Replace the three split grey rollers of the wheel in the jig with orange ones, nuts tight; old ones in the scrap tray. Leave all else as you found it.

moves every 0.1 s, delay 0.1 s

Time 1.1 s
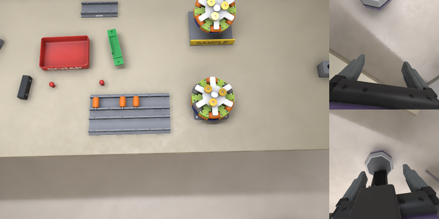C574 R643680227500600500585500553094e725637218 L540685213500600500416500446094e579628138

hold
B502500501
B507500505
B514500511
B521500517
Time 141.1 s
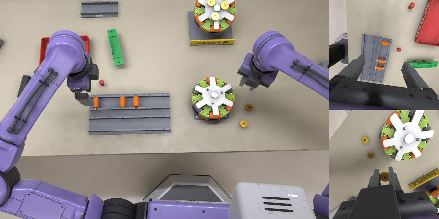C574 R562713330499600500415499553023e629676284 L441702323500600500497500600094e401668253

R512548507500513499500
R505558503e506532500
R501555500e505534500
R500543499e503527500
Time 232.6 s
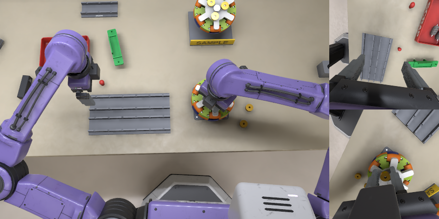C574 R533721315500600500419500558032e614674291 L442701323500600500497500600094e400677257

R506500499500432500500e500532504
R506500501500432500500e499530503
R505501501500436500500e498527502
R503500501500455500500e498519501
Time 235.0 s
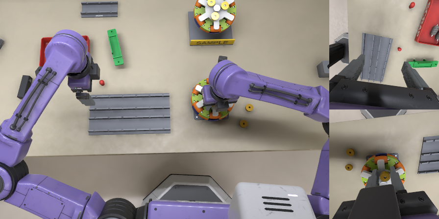C574 R535721315500600500402500478032e614685293 L442701323500600500497500600094e400677257

R502500500500481500489
R499500499500517500500
R497500499500545500500e501480499
R495500499500562500500
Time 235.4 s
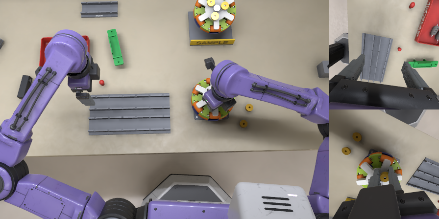C574 R536721315500600500411500455024e614686293 L442701323500600500497500600094e400677257

R495500500500567500500e499473498
R495500501500568500500e498471497
R495500502500568500500e498472496
R496500503500569500500e496470495
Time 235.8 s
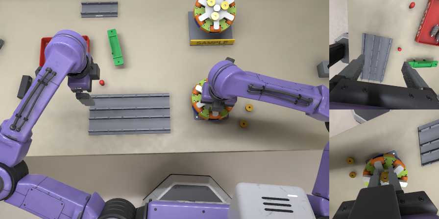C574 R534721315500600500403500524024e614679292 L442701323500600500497500600094e400677257

R497500504500565499500e495473495
R499499503500545499500
R500499501500519499515
R502499499500483500508
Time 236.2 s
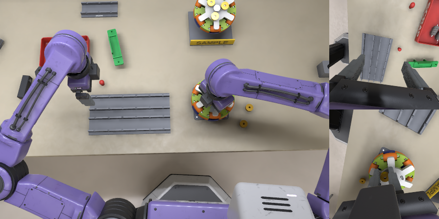C574 R532721316500600500449500586024e613669290 L442701323500600500497500600094e400678257

R503500497500455500500e503518504
R504500497500438500500
R505500497500433500500e504530505
R506500498500432500500e503530504
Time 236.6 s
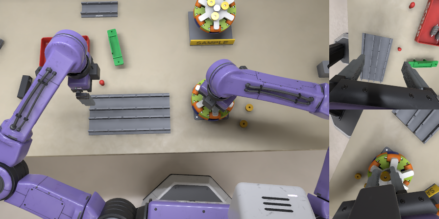C574 R533721315500600500419500558032e613674291 L442701323500600500497500600094e400677257

R506501499500432500500e500531504
R505500501500432500500e499529503
R505501501500436500500e498528503
R503500501500455500500
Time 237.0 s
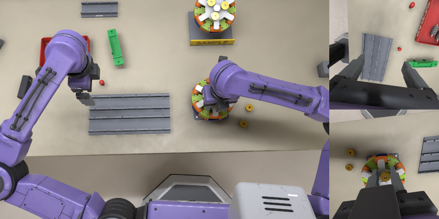C574 R535721315500600500402500478032e614684292 L442701323500600500497500600094e400677257

hold
hold
hold
R500500500500500500500
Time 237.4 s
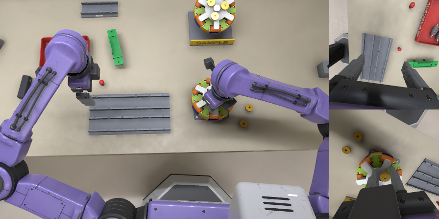C574 R536721315500600500418500442032e614689293 L442701323500600500497500600094e400677257

hold
hold
R499500499500523500489
R497500498500547500500e501480499
R495500499500564500500
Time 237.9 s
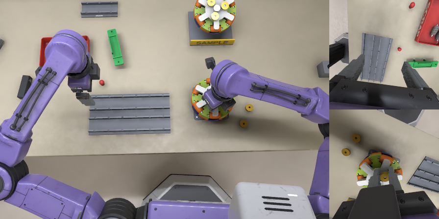C574 R536721315500600500411500454024e614688293 L442701323500600500497500600094e400677257

R495500500500568500500e501472497
R495500501500568500500e498471497
R495500502500568499500e498472496
R496500503500568499500e495472496
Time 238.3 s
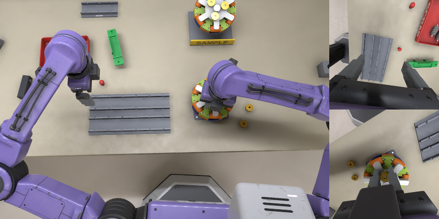C574 R533721315500600500410500543024e614676292 L442701323500600500497500600094e400677257

R497500504500564499500e495473495
R499500503500545500500
R500500501500519500508
R502500499500484500500
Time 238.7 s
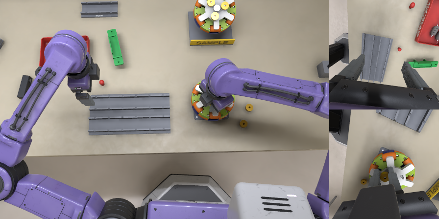C574 R532721316500600500449500586024e613670290 L442701323500600500497500600094e400677257

R503500497500455500500e503518504
R504500497500438500500
R505499497501433500500e503529505
R506500498501432500500e503530504
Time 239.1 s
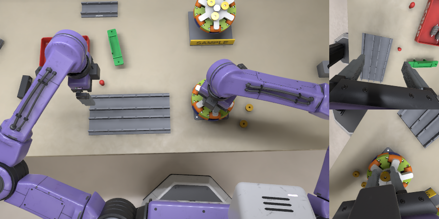C574 R534721315500600500413500549032e614674291 L442701323500600500497500600094e400677257

R506500499500432500500e500531504
R505500501500432500500e499529503
R505501501500436500500e498528503
R503500501500455500500
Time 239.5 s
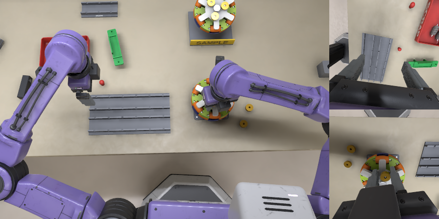C574 R536721315500600500409500459032e614687293 L442701323500600500497500600094e400677257

R502500500500481500489
R499500499500517499500
R497500499500545499500e501481499
R495500499500562500500
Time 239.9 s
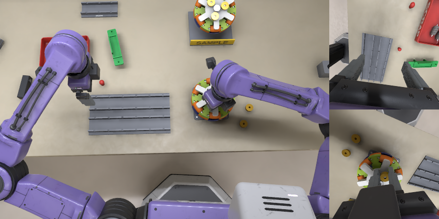C574 R536721315500600500411500455024e614688293 L442701323500600500497500600094e400677257

R495500500501567500500e501472497
R495500501500568500500e498471497
R495500502500568500500e498472496
R496500504500569500500e497471495
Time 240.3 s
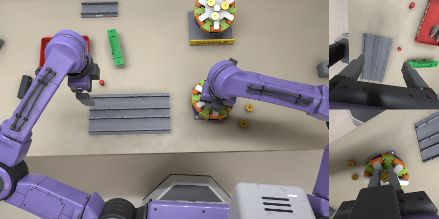C574 R534721315500600500406500534024e614678292 L442701323500600500497500600094e400677257

R497500504500565499500e495473495
R499500503500545499500
R500500502500519499508
R502500499500483500500
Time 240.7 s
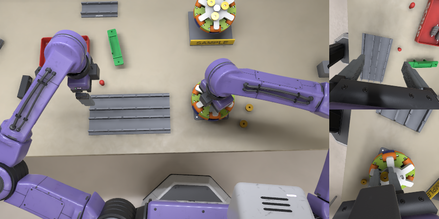C574 R532721316500600500449500586024e613669290 L442701323500600500497500600094e400677257

R504500497500455500500e503518504
R504500496500438500500e505527505
R505500497500433500500e503529505
R505501498500432500500e502529504
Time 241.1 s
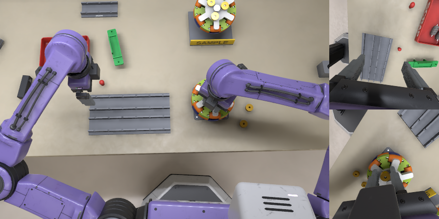C574 R534721315500600500413500549032e614674291 L442701323500600500497500600094e400677257

R506500499500432500500e502529503
R505500501500432500500e499529503
R505500502500436500500e500528502
R503501502500455500500
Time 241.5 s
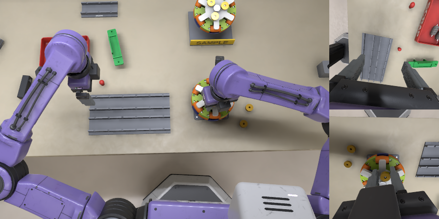C574 R536721315500600500405500468032e614684292 L442701323500600500497500600094e400677257

R502500501500481500489
R499500499500517500500
R497500498500545500500e501481499
R495500499500562500500
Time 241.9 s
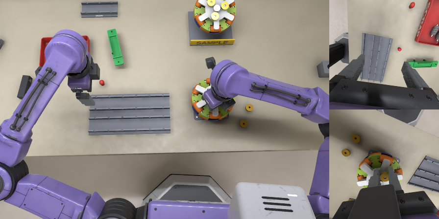C574 R536721315500600500411500454024e614688293 L442701323500600500497500600094e400677257

R495500500500568500500e501471497
R495500501500569500500e498471497
R495500502500569499500e497471496
R496500503500568499500e497471495
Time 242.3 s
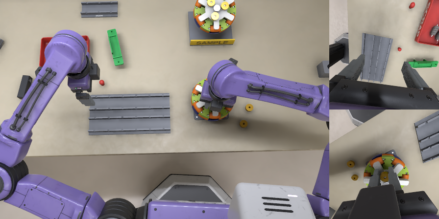C574 R534722315500600500410500544024e614676292 L442701323500600500497500600094e400677257

R497500503500564499500e495472495
R498500503500545500500
R500500501500519500508
R502500499500484500500
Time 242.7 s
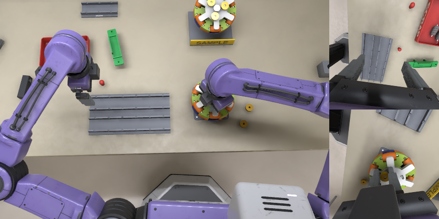C574 R532722316500600500449500586024e613669290 L442701323500600500497500600094e400677257

R503500497500455499500e502518504
R504500497500438500500
R505500497500433500500e504531505
R506500498500432500500e503530504
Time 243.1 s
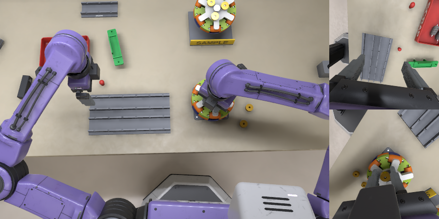C574 R534722315500600500408500540032e614676292 L442701323500600500497500600094e400677257

R506500499500432500500e500530504
R505500501500432500500e499529503
R505500502500436500500e499527502
R503500501500455500500
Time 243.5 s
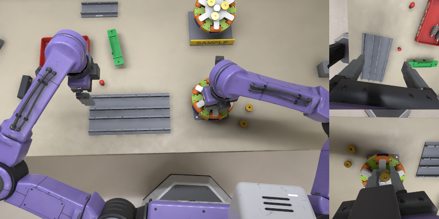C574 R536722315500600500409500459032e614687293 L442701323500600500497500600094e400677257

hold
hold
R500501500500499500500
hold
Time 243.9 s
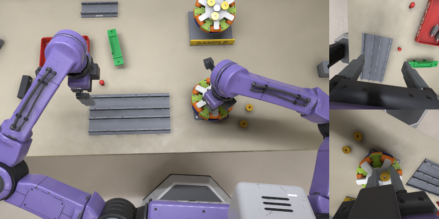C574 R536721315500600500418500442032e614689293 L442701323500600500497500600094e400677257

hold
R499500499500524500489
R497500498500547500500e501481499
R495499499501564500500
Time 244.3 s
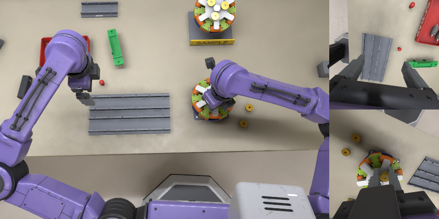C574 R536722315500600500411500454024e614688293 L442701323500600500497500600094e400677257

R495499500501568500500e501472497
R495499501500568500500e498471497
R495499502500568500500e497471496
R496499503500568500500e496470495
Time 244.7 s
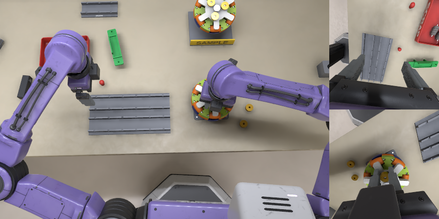C574 R533722315500600500410500543024e614676292 L442701323500600500497500600094e400677257

R497499503500564500500e495472495
R499499503500545500500
R500499501500522499514
R501499500500500499508
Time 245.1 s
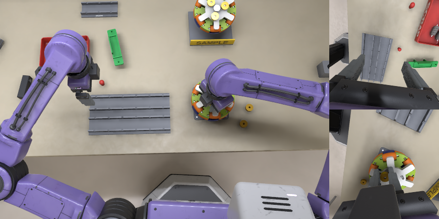C574 R532722316500600500449500586024e613669290 L442701323500600500497500600094e400677257

R501499499500486500500
R501500499500479500500
R501500498500477500500e503511502
R502500498500477500500
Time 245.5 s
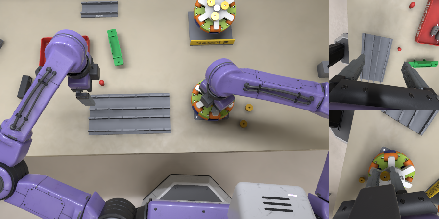C574 R533722316500600500436500577032e613669290 L442701323500600500497500600094e400677257

R502500498500475500500
R503500498500462500500e502517503
R503500498500447500500
R505501499500436500500e503530504
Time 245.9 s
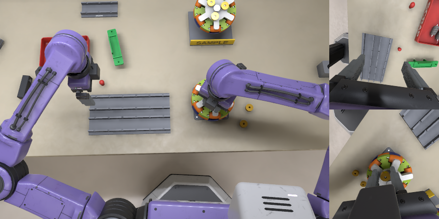C574 R534721315500600500412500548032e614674291 L442701323500600500497500600094e400677257

R506501499500433500500e503530503
R506500500500432500500e500530503
R505500501500436500500e499527502
R503500501500455500500e498519502
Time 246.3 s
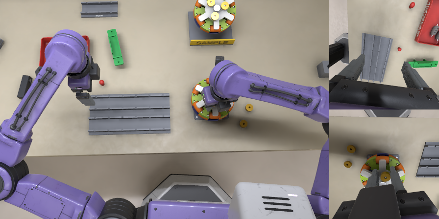C574 R536721315500600500409500459032e614686293 L442701323500600500497500600094e400677257

R501501501500481500489
R499500500500515500500
R497500499500538500500e502485499
R498500499500536500500
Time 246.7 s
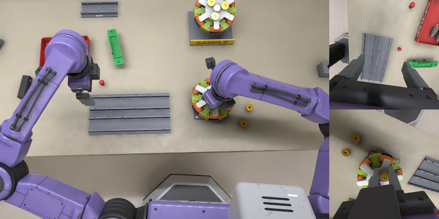C574 R536722315500600500408500460024e614686293 L442701323500600500497500600094e400677257

hold
R500500500500496500500
hold
hold
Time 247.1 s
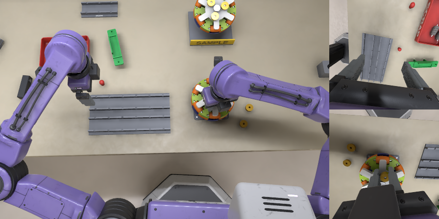C574 R535722315500600500404500471024e614685293 L442701323500600500497500600094e400677257

R500500500
hold
R500500500500500500495
R500500500500505500500
R499500500500511500500
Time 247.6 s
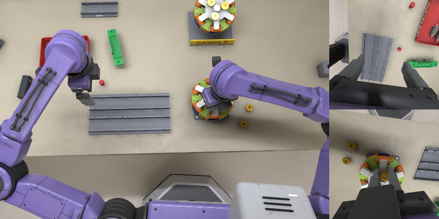C574 R535722315500600500405500469023e614685293 L442701323500600500497500600094e400677257

R499500500500516500500
R499500500500518500500
R499500500500518500500
R499500500500517500500e501494499
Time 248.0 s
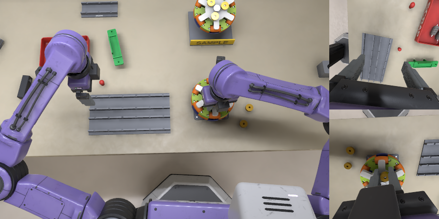C574 R535722315500600500401500486023e614683292 L442701323500600500497500600094e400677257

R499500500500514500500
R500500500500511500500
R500500501500508500500
R500500501500507500500
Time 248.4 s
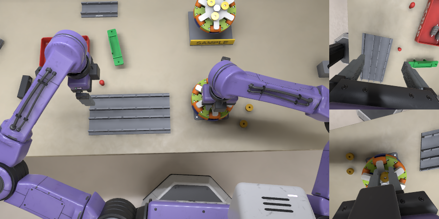C574 R535722314500600500400500501024e614681292 L442701323500600500497500600094e400677257

R500500501500507500500
R500500501501507500500
R500500502501507500500
R500500502501506500500
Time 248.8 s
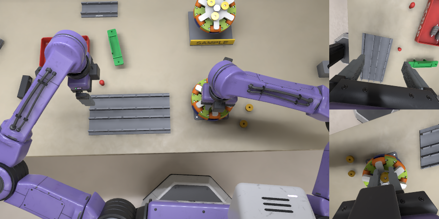C574 R534722314500600500400500509024e614679292 L442701323500600500497500600094e400677257

R500500502500506500500e500500500
R501500502500507500500
R501500502500507500500
R501500502501508500500
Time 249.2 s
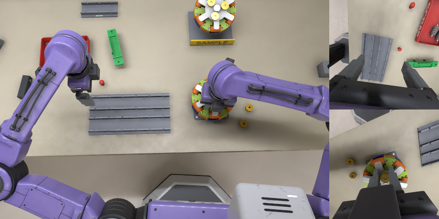C574 R534722314500600499401500515025e614679292 L442701323500600500497500600094e400677257

R501500502501511500500
R500500503501514499500
R500500503500517499500
R500500504500518499500e498495500
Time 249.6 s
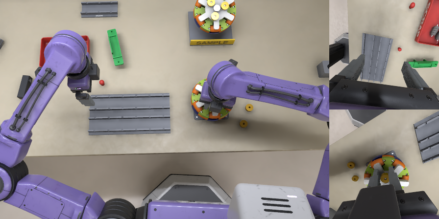C574 R534721314500600500404500527025e614678292 L442701323500600500497500600094e400677257

R501500504501518500500
R501501504501517500500
R502501505501517500500
R502501505501517499500
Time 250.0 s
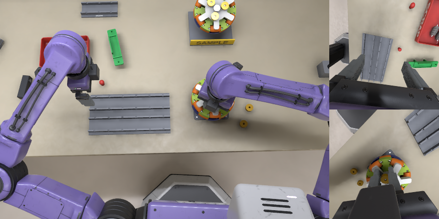C574 R533721314499600499412500547023e614676292 L442701323500600500497500600094e400677257

R503501505501514499500
R503502505501511499500
R504502505501508499500
R504502505501507499500
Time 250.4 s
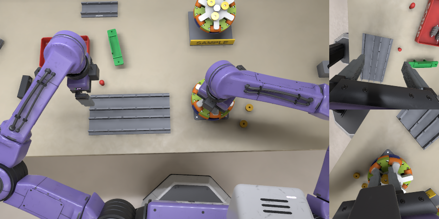C574 R532721314499600499420500560023e613673291 L442701323500600500497500600094e400677257

R504502505501506499500
R504502506501506499500
R504503505501506499500
R504503505501506499500
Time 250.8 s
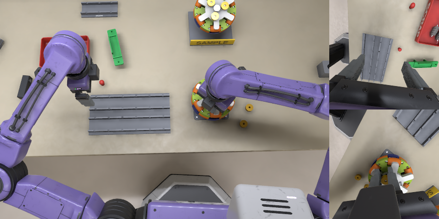C574 R532721314499600499425500566020e613672291 L442701323500600500497500600094e400677257

R505503505501506499500
R505503505501506499500e501501500
R505503505501506499500
R505503505500506499500
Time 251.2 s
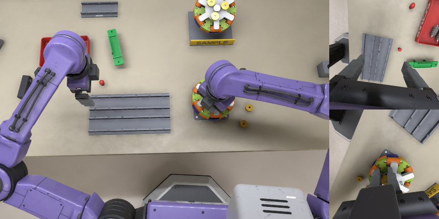C574 R532721314499600500429499570020e613671291 L442701323500600500497500600094e400677257

R505503505500510499500
R505503506500514498500
R505503506501517498500
R504503505501516498500
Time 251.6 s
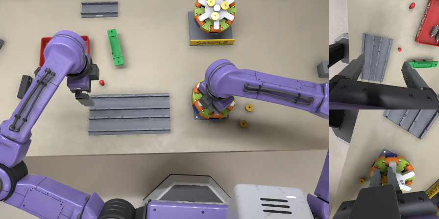C574 R531721315499600499440500580019e613669290 L442701323500600500497500600094e400677257

R505504505501512499500
hold
R502501501500498500500
hold
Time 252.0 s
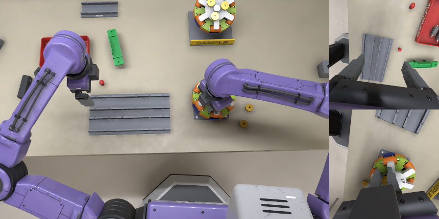C574 R531721315498600500449499586019e613668290 L442701323500600500497500600094e400677257

hold
hold
hold
R501500500500500500500
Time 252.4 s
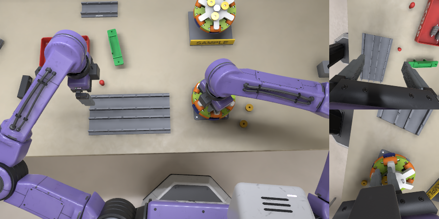C574 R531721315498600499446499584019e613668290 L442701323500600500497500600094e400677257

hold
hold
hold
R500500500500500500500
hold
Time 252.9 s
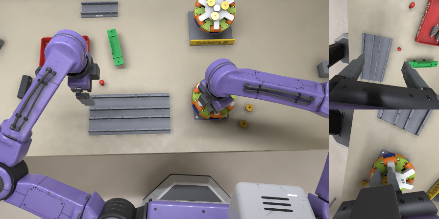C574 R531721315497600499446499584019e613668290 L442701323500600500497500600094e400677257

hold
hold
R501499500500500500504
hold
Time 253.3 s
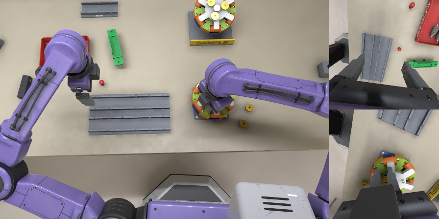C574 R531721315497600499446499584021e613668290 L442701323500600500497500600094e400677257

R501500500500499500504
R502500500501499498500
R503500501501499497505
R502500501501499497500
